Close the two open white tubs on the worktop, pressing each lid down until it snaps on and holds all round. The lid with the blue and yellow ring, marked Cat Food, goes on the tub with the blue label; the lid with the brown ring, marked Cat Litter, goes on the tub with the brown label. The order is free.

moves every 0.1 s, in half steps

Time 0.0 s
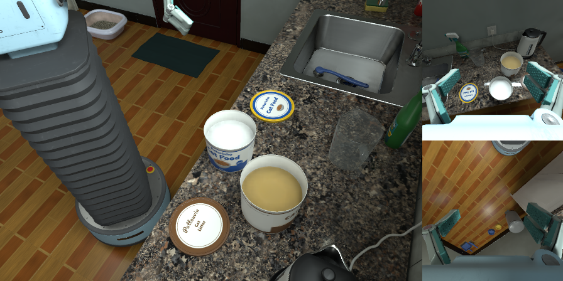C551 R347645309500600500594500533120e328607362 L493586409571555456441511420120e470565491

L500500500500500500495
L506506501498496502500
L514516502495488507483
L531536504490474515500
L549558508483458522480
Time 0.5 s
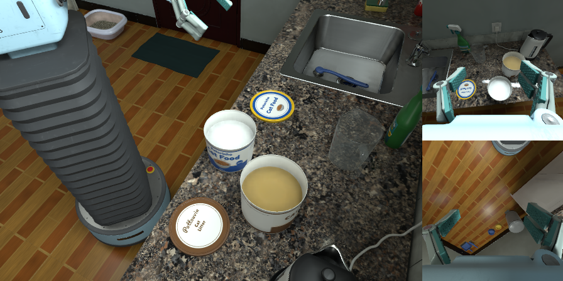C551 R347645309500600500594500533120e328607362 L498591409572558462452502412101e472568489

R500500500 L562578514477446527500
L565588520473440528477
L568598526471434526500
L567600532469432522477e513590476
L561598537468432516500e506568487
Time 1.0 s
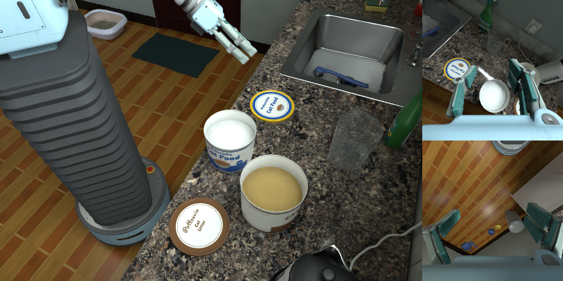C551 R347645308500600500594500533120e328607362 L516615414571568485507471404058e476585482

L557602539466430514478e501556494
L554600544467432510500e500554498
L550600546465432507477e493574495
L549606550464432503500
L545604551464432499475
